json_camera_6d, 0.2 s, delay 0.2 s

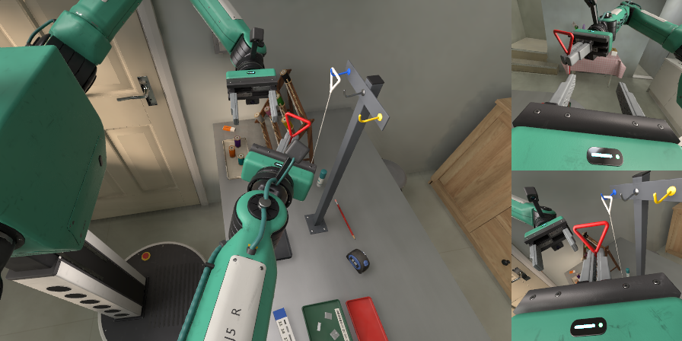R 67 -57 503, 31 -62 72, 93 34 -11, 4. L -1 -113 551, 8 86 -51, -100 8 -3, 70. Camera 934, 0 -60 -80
{"right": {"position": [0.067, -0.057, 0.503], "rotation": [0.170, -0.704, -0.689, 0.935, 0.337, -0.113], "gripper": 0.004}, "left": {"position": [-0.001, -0.113, 0.551], "rotation": [-0.010, -0.506, -0.862, -0.996, 0.077, -0.034], "gripper": 0.070}}

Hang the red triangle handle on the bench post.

{"right": {"position": [0.097, -0.065, 0.502], "rotation": [0.280, -0.697, -0.660, 0.783, 0.563, -0.263], "gripper": 0.000}, "left": {"position": [-0.001, -0.113, 0.551], "rotation": [-0.009, -0.506, -0.862, -0.996, 0.076, -0.034], "gripper": 0.070}}
